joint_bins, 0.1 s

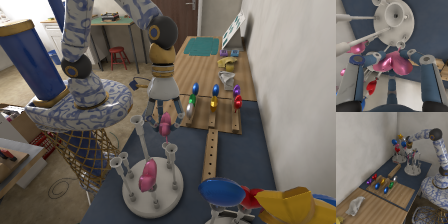R joints -15 22 -37 105 -4 51 -75, 474 -191 245, 0 -29 -96, 55 80 -25, 37, tips 0 -24 146, 24 14 146, -25 15 147. Torso joints 574. Base. Camera 601 -533 600, -23 73 -64, 97 24 -7

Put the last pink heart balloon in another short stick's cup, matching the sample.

128 128 128 128 128 128 128 61 128 128 128 129 128 128 128 128 128 128 128 128 128
